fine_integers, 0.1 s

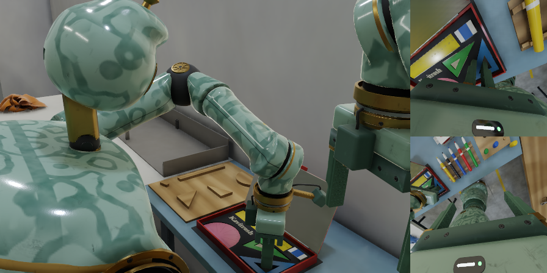R 347 -266 1133, 0 0 -100, -30 -95 0, 110. L 427 -38 893, 0 1 -100, -71 -71 0, 11. Base. Camera 17 -452 1369, 51 78 -37, 84 -55 0
34712,-26555,113291,-31057,4716,-24,11000,42684,-3847,89321,-28957,11985,93,1123,0,0,0

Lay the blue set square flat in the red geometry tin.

34714,-26536,113294,-31054,4716,-27,11000,42655,-3808,89369,-28958,11986,91,2623,-8,10,4
